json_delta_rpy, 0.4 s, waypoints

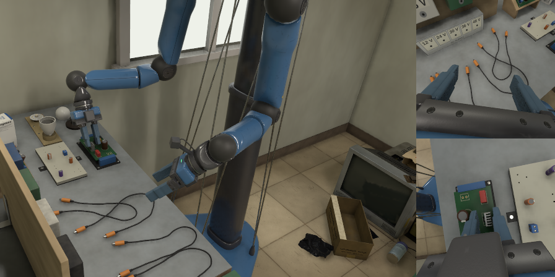R 443 -228 62, 5 50 -87, 100 -10 0, 27. L 481 198 170, 59 -50 -64, -72 -68 -13, 94. Base. Camera 1019 887 901, -61 -58 -54, -73 67 11

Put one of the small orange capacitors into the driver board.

{"right": {"position": {"x": 19.4, "y": 2.0, "z": 19.4}, "rotation": {"roll": 3.0, "pitch": -0.2, "yaw": -6.1}}, "base": {"forward": -0.1, "left": 0.0, "turn_left": 0.0}}
